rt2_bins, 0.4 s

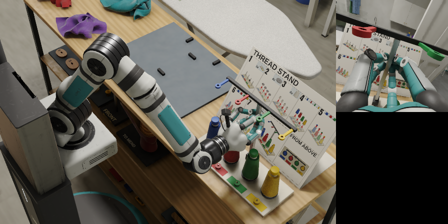R 510 -403 1075, 100 3 1, 3 -80 -59, 11, tips 0 -23 146, 9 -3 147, 6 7 147, -5 7 148, -20 -8 146. Base. Camera -344 -1069 2259, 41 54 -74, 80 -60 0

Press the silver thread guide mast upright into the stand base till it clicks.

0 128 128 120 128 128 128 227 128 128 128 128 128 128 128 128 128 128 128 128 128 128 128 128 128 128
